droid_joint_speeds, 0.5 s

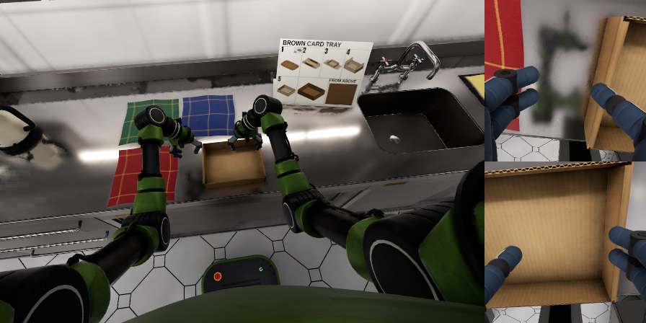R joints -6 19 84 40 -96 103, 586 -94 105, 1 0 -100, -1 -100 0, 81, tips 0 -50 145, 12 47 146, -12 48 146. L joints -1 20 84 40 -98 98, 594 143 105, 3 1 -100, 0 -100 -1, 48, tips 0 33 145, 12 -32 146, -12 -32 147. Torso joints 785. Base. Camera 100 -10 873, 48 -7 -88, -15 -99 0

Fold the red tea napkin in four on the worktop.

[-0.14, 0.13, -0.22, -0.03, 0.17, 0.04, 0.60, 0.000, 0.023, 0.000, 0.000, -0.020, 0.000, 0.000, -0.021, 0.000, 0.11, 0.08, -0.13, 0.02, -0.01, -0.11, 0.62, 0.000, 0.000, 0.000, 0.000, 0.000, 0.000, 0.000, 0.000, 0.000, 0.000, 0.000, 0.000, 0.000]
